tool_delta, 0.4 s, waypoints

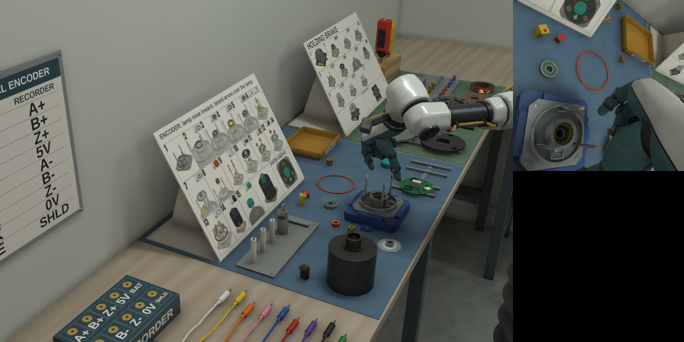R 290 679 1314, 25 97 -1, -52 15 84, 50, tips 16 1 125, 15 87 125, 6 44 74, -10 41 66, -22 39 60. Base. Camera 797, 0 46 89, 100 0 0

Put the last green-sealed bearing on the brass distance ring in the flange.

R508510486498504503481t499513500i500489500m500500500l501500500 B500500500
